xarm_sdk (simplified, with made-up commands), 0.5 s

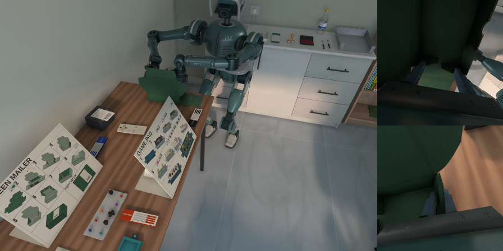R 562 -253 47, 67 24 -71, 32 -95 -2, 19. L 483 -70 72, 1 -1 -100, -96 -27 -1, 71. Base. Camera 1617 730 1048, -61 -40 -68, -54 84 -1
right.set_servo_cartesian([562.1, -252.8, 47.4, -178.1, -45.0, 17.3])
right.set_gripper_position(147)
left.set_servo_cartesian([482.8, -69.8, 72.5, -179.7, -0.5, -74.6])
left.set_gripper_position(550)
base.move(0.0, 0.0, 0.0)

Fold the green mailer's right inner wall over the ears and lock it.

right.set_servo_cartesian([570.1, -256.1, 2.6, -178.9, -42.4, 16.8])
right.set_gripper_position(118)
left.set_servo_cartesian([483.2, -69.8, 56.8, -180.1, 0.4, -75.1])
left.set_gripper_position(555)
base.move(0.1, -0.1, 0.0)
